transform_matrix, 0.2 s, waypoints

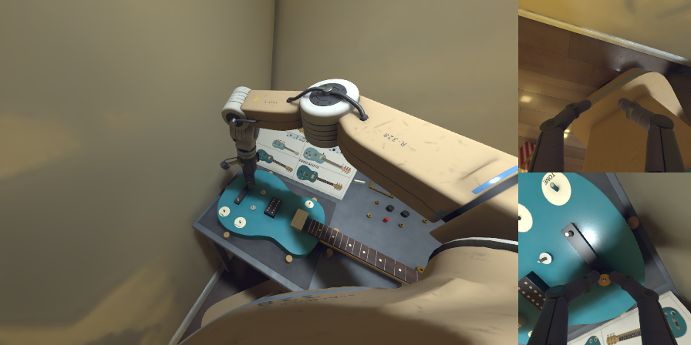R 485 -127 831, 0 0 -100, 100 4 0, 12, tips 0 -15 145, 0 14 146. L 50 332 430, 0 0 -100, 84 -54 0, 40, tips 0 28 146, 0 -28 147. Base. Head -20 49. Camera 96 -24 1343, 62 -23 -75, -34 -94 0
right matrix: -0.039 0.999 0.002 0.485 0.999 0.039 -0.001 -0.127 -0.001 0.002 -1.000 0.831; gripper: 0.012; thumb: 0.000 -0.015 0.145; index: 0.000 0.014 0.146
left matrix: 0.541 0.841 0.001 0.050 0.841 -0.541 -0.004 0.332 -0.002 0.003 -1.000 0.430; gripper: 0.040; thumb: 0.000 0.028 0.146; index: 0.000 -0.028 0.147
base: 0.000 0.000 0.000
head: -0.351 0.849

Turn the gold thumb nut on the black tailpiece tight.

right matrix: 0.176 0.984 0.004 0.485 0.984 -0.176 -0.004 -0.131 -0.003 0.005 -1.000 0.831; gripper: 0.000; thumb: 0.000 -0.006 0.142; index: 0.000 -0.001 0.140
left matrix: 0.541 0.841 0.001 0.049 0.841 -0.541 -0.002 0.331 -0.001 0.002 -1.000 0.430; index: 0.000 -0.028 0.146
head: -0.348 0.849
